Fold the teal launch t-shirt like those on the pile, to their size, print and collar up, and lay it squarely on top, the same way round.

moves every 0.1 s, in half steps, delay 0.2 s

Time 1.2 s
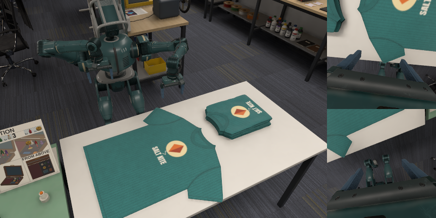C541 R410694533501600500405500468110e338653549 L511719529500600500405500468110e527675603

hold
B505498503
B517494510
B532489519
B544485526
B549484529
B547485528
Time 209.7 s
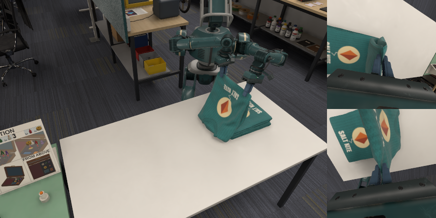C541 R587698549503600494410500457008e518663581 L608699503475593473415466459006e670678567

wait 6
R507502504 L507502504
R515506506 L514506508501500498500
R522510510 L522510510
R524510511 L524510511502500496500
R526510511 L526510511
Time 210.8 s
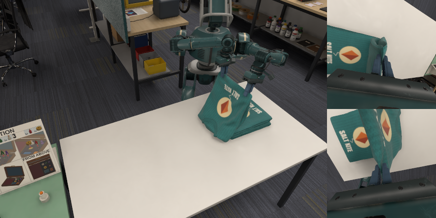C541 R589699550503600494410500457008e520663581 L611700504476593474415467459006e672679568

R528510511 L527510512502500496500
R530512512 L528512511
R529512513 L527512512504500497500
R527512512 L527512512
R527510512 L527510512502500496500
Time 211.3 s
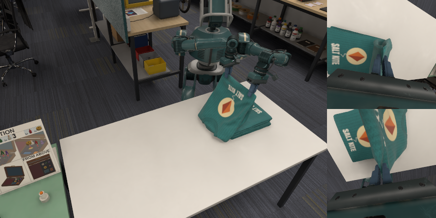C541 R597702554503600494410500457008e525664580 L618703508478594475414470459006e678681571

R526510511 L527510512
R524510511 L526510511502500496500
R522508510 L522508510
R519506508 L519508508
R512504504 L509504505503500499500
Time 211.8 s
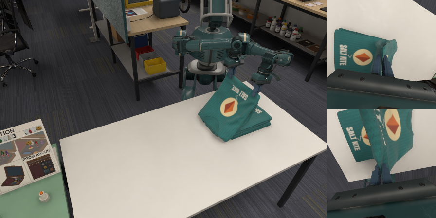C541 R603705557503600494410500457008e531664580 L625706511481595476413472458006e683683574

hold
R498500499
hold
L502500501
hold
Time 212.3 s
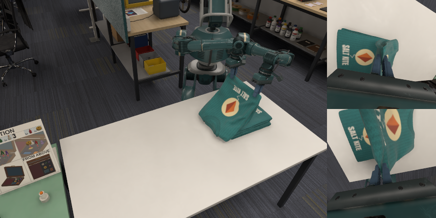C541 R605705557503600494410500457008e532665580 L626706511481596477413473458006e684683575

hold
R507504504498500499500 L507504504
R514508508 L515506506499500497500
R521510511498500499500e512496504 L520508509
R524510511496500498500 L522512510499500497500e519500515
R524512511496500498500 L524514511499500497500
R526514511497500496500 L526512511
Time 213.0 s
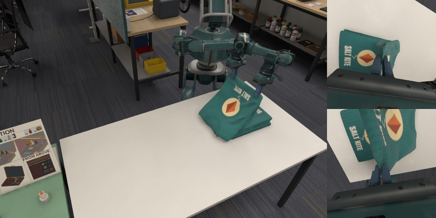C541 R608707559504600493410500457008e534664580 L629708513482596477413474458006e687684577

R526516511497500496500 L527516512502500496500
R526518511497500496500 L526516511
R526518511497500496500 L526518511500500496500
R524520511 L526518511
R524520511496500498500 L524520511
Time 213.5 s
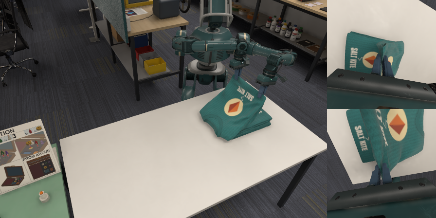C541 R615712562507599490410502457008e538666580 L636712516484596477412476458006e693686582

R522520510497500496500 L523520508
R519518510 L520518509501500498500
R518518509499500497500 L519518508
R517518507 L517518507
R513516505498500499500 L515514506501500498500
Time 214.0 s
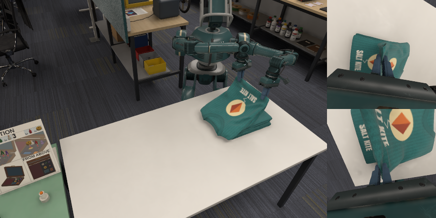C541 R621717565509599488410503457008e542668580 L642717518486596477412477459006e697689586

R507508504 L507508504
hold
hold
hold
hold
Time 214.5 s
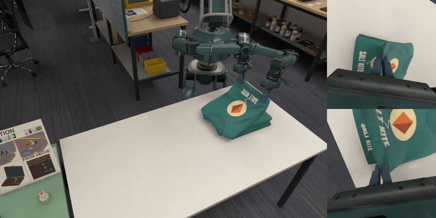C541 R623719566510599488410503457008e543669580 L644720519486596477412478458006e698690587

R500500500
R504502502498500499500 L504500502
R512504504499500497500 L511504506501500498500
R517508507498500495500 L516508509
R520510509498500495500 L520510509500500496500
R521510511498500495500 L522510510
R524510511499502493500 L523510512500498496500
R524510511498500492500 L521510511
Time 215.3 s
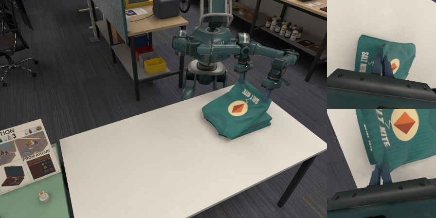C541 R627721567513598486410506457008e545670580 L648722521488597477411479458006e701690590

R521510511498500492500 L522510510500498496500
R519508510499500493500 L520508509
R519508508498500495500 L518508509500500496500
R513506505 L512506507
R507502504499500497500
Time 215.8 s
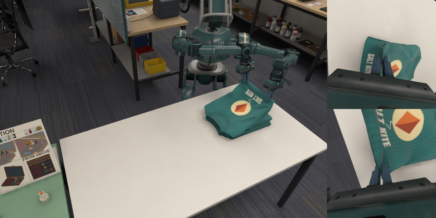C541 R633724570519597485410511457008e547672580 L654724524491597477411482457006e704691594

R502500501
hold
hold
hold
hold
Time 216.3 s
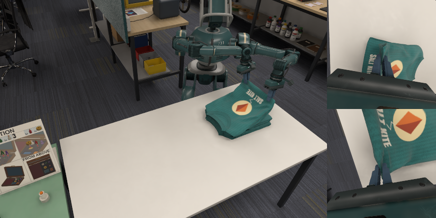C541 R634725571521597484411512457008e548672580 L655725524492597477411483457006e704691595

R504510502 L504510502
R507522504501500498500 L508522502497500501500
R509530505 L510530503
R509534505 L509532505497500501500
R509536505499500497500 L509534505
R508538506500500496500 L512538504497500501500
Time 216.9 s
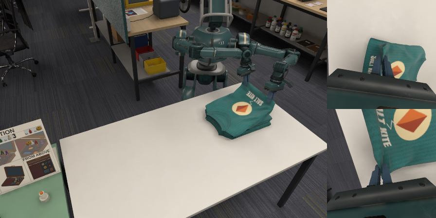C541 R636730571521596485411513457008e549675580 L656731525491597476411481458006e706693598

R508540506500500496500 L510540503
R509542505500502496500 L509540505499498502500
R507542504 L507540504
R507540504500500496500 L507538504499500502500
R505538503 L505536503
